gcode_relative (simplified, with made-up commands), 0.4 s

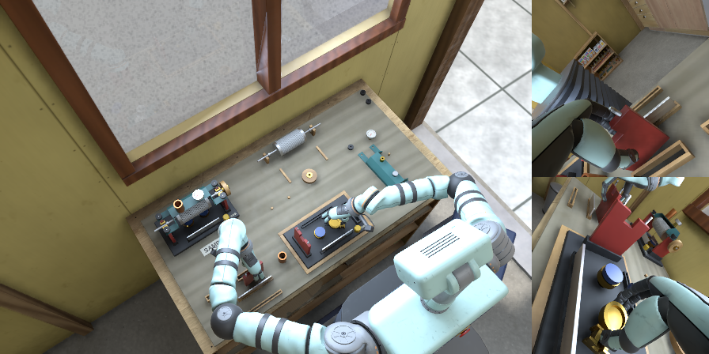R 412 -52 48, -1 2 -100, 62 78 1, 34, tips 14 17 104, 20 64 105, 6 63 105. L 416 284 81, 0 0 -100, 99 15 0, 21, tips 13 -22 105, 20 -56 105, 5 -56 105. Base. Camera 45 435 1609, 37 -22 -90, -55 -83 -3

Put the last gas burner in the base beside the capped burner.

T1 G91 G1 X0.0 Y0.0 Z0.0 A0.0 B0.0 C0.0 S37.8
T1 M100 (thumb) -1.0 -14.7 2.2
T1 M100 (index) 0.7 9.6 0.8
T1 M100 (middle) 0.1 7.4 1.4
T2 G91 G1 X0.0 Y0.0 Z0.0 A0.0 B0.0 C0.0 S7.2
T2 M100 (thumb) 0.1 -7.1 0.1
T2 M100 (index) 0.5 8.6 0.1
T2 M100 (middle) 0.0 7.4 0.1
